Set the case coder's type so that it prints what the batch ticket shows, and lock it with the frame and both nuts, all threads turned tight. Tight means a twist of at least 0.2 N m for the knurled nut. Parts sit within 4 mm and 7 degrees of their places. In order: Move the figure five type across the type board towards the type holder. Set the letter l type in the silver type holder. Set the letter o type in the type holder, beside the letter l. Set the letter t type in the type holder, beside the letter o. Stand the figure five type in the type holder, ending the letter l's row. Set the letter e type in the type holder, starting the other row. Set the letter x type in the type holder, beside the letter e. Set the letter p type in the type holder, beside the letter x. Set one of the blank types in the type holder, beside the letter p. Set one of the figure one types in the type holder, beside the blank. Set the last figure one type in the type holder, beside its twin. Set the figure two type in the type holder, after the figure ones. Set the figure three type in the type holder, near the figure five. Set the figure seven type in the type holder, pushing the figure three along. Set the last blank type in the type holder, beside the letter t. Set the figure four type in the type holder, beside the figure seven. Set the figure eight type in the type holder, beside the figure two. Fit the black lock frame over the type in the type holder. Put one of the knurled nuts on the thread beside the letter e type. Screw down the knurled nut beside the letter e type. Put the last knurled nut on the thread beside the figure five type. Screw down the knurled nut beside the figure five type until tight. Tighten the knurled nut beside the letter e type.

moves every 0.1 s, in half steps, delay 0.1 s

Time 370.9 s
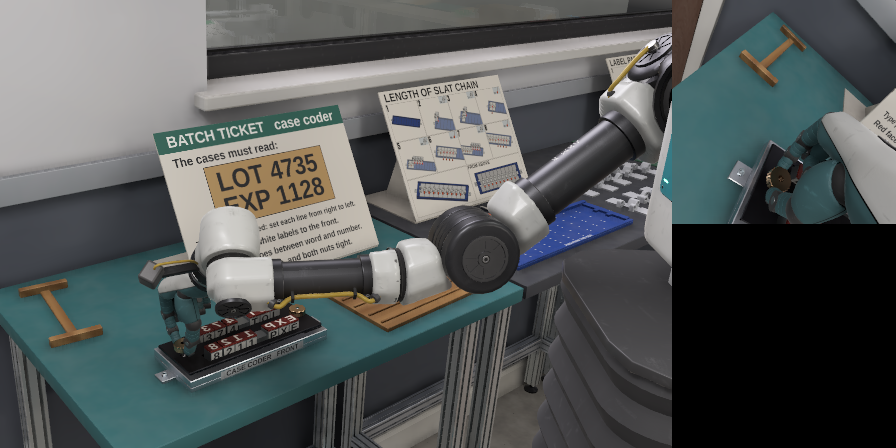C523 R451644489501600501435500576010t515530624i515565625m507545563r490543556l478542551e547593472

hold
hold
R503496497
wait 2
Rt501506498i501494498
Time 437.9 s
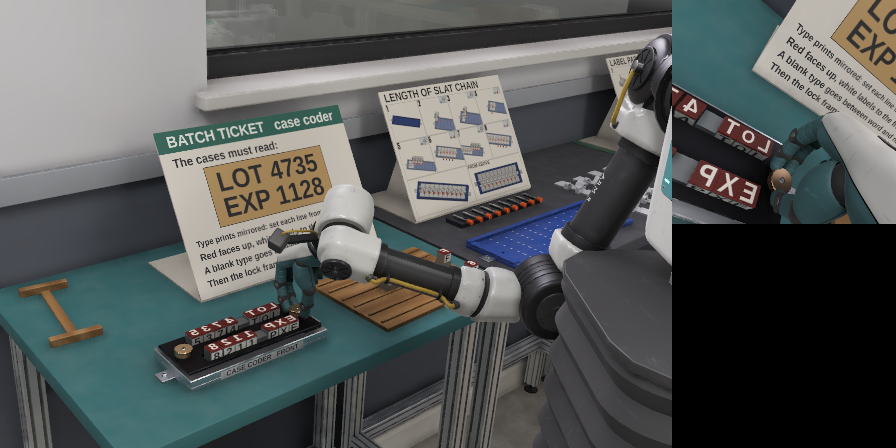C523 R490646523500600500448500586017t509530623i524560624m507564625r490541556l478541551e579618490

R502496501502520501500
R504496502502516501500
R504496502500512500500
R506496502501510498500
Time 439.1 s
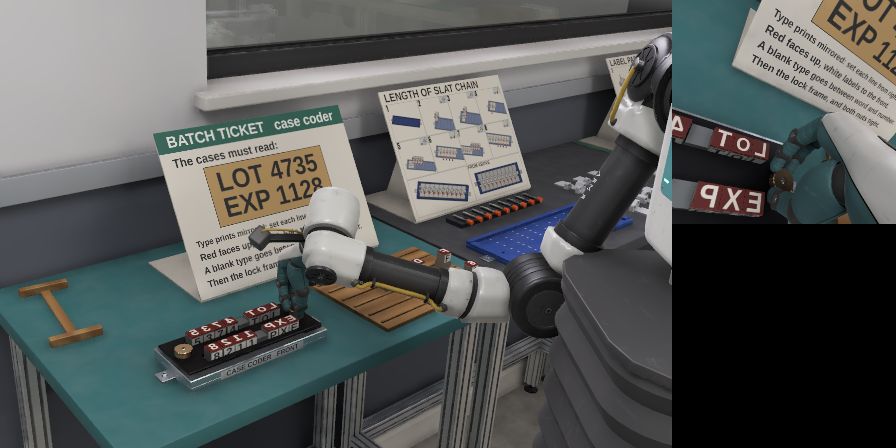C523 R489646522500600500462500592016t514531624i524559624m506565625r490543556l478542550e576617488

R501496498500500500500
Rt501527488i498490497m499479491
hold
Rt500527489
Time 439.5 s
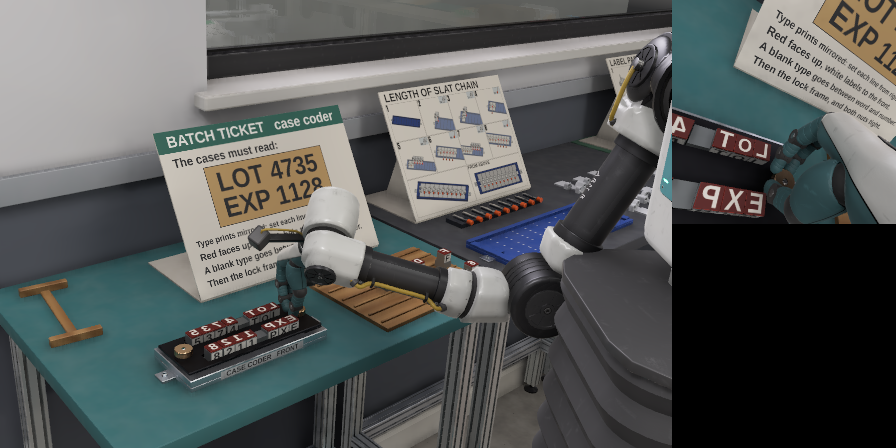C523 R488646522500600500461500592005t523540621i522556623m504564625r490543556l478542550e576617488

Rt495516493i499491496m502483493
Ri499489495
Rt495512493m501484493
Ri498488495m500483492
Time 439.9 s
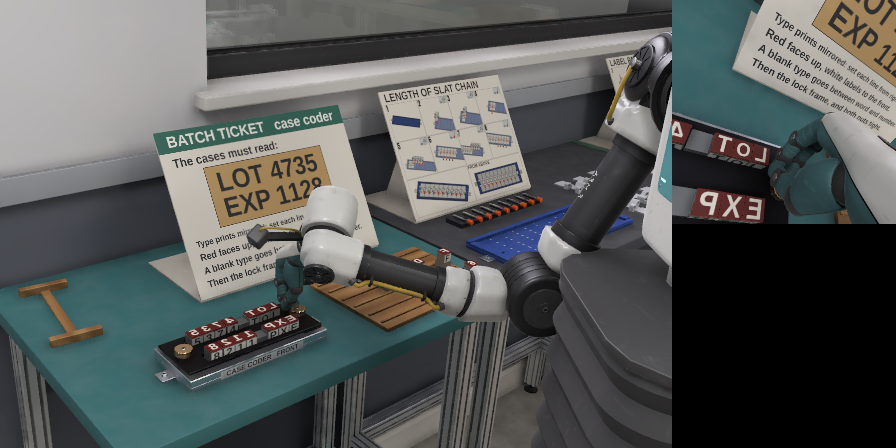C523 R488646523500600500462500592000t525552618i523557624m506561625r490543556l478542550e576617488

Rt496509494i498489496m500484493r499500501l500500501
R509498493500496500500t493497499i499497499m500491496r499500503l501498502
R509498493500492500500t490479505i500508502m500502499r500497505l501499504
R509498493501488498500t490471506i501513502m500507500r500498508l501498507
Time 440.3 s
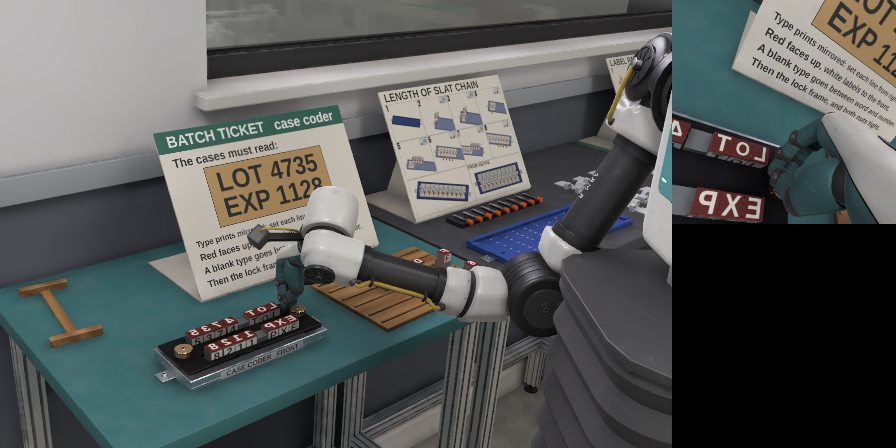C523 R488646523499600500460500592000t525551616i523559625m506561625r490543558l478541552e576617488

R509498493499486497500t489470507m500507500
R510502498499486497500t487473506m500506501r500500504l500499504
R502500501500488500500t494488502i500501500r500500502
R500498500500488500500t500501501i500499500m500501500l500500501
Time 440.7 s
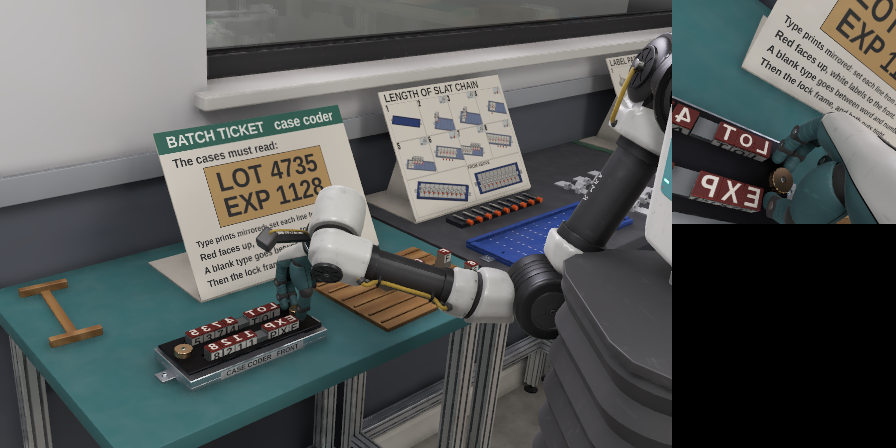C523 R490645522500600500452500588036t513519624i524571626m506569625r490541565l478539559e578618489

R501498498500476500500t502506500i500498499m500499500
R503498499500446500500t502506500
R504496500502434501500i500498499
R506494500501454503500t501502500
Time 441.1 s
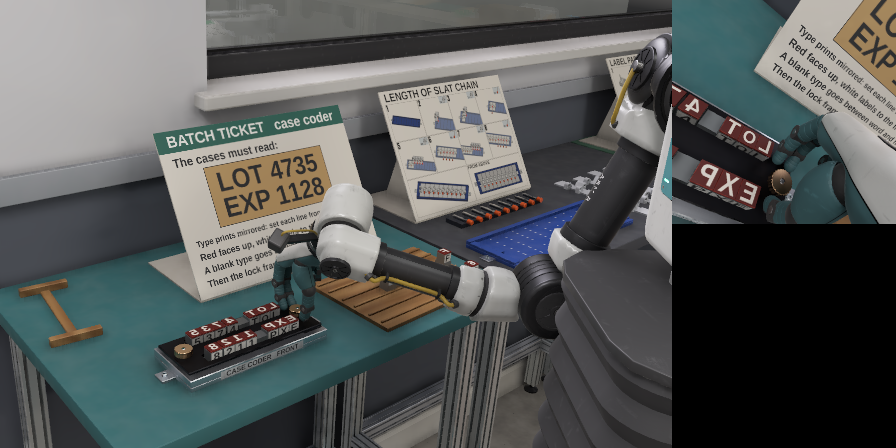C523 R490646523501600500432500574031t514523624i524569625m506569626r490541566l478539559e583620494

R504494500499482502500
R502496496
hold
hold
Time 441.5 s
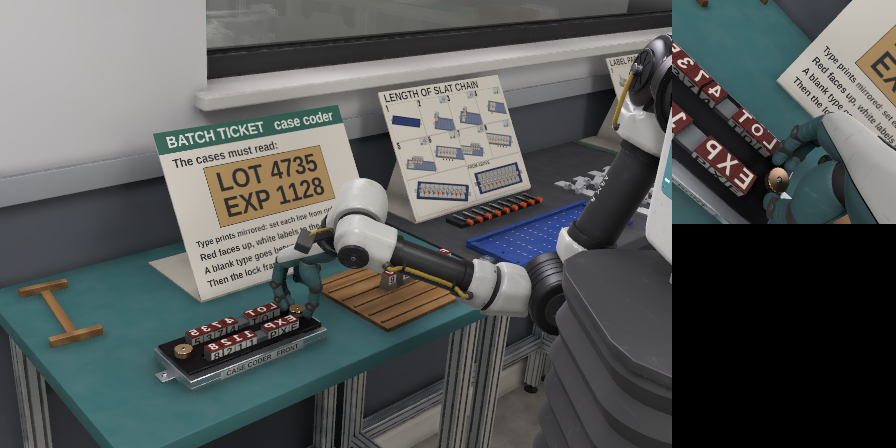C523 R490645523500600500423500564029t515525624i524568625m506569626r490541566l478539559e585620495

hold
R502498501t500508500i500491500m500490499
Rt500510500i500489500m500488499
R502498501t500510500i500495500m500494500
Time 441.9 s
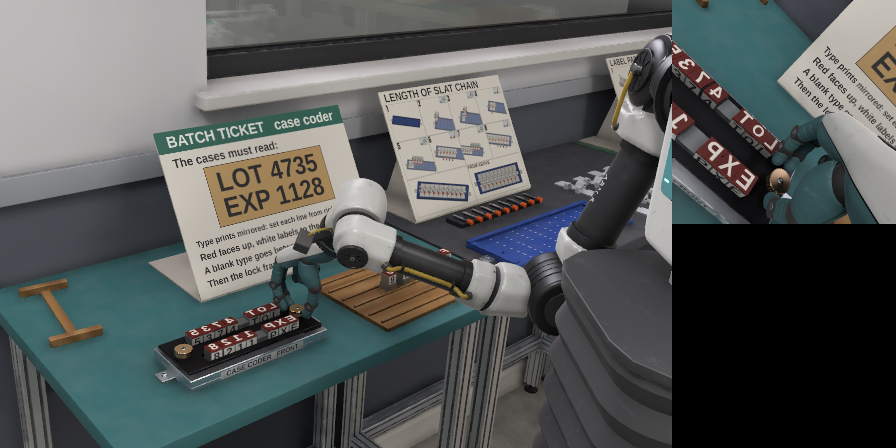C523 R490645523500600500423500564021t515528624i524563626m506564625r490541566l478539559e585620496

R502498501500502500500t500505499i499498499m500497499
R503498499500514500500t502518494i498492497m499491496r500500498l501500498
R502498501500526500500t503530487i497485494m499485492r500500497
R501498498500532500500t503533485i497483493m499484491l501500497
